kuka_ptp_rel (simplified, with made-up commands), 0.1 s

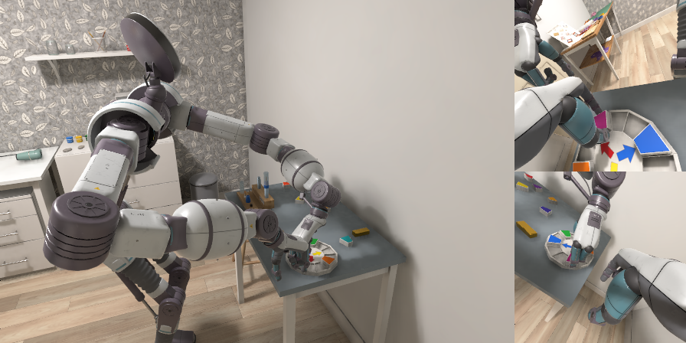R joints 100 87 -99 124 55 -37 31, 566 -390 104, 0 0 -100, 94 35 0, 46, tips 21 12 153, 22 103 155, 9 55 93. L joints 97 4 -94 70 111 -67 -76, 620 -253 42, 0 -1 -100, 69 73 -1, 21, tips 22 -29 153, 23 -85 155, 9 -55 79. Torso joints 461. Base. Camera 440 -1241 828, 3 92 -40, 100 -4 -3

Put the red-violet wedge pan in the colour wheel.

R: GRIP(46.0)
L: PTP_REL {A1 -0.02, A2 0.06, A3 -0.01, A4 0.14, A5 -0.05, A6 0.05, A7 0.07}
L: GRIP(5.8)
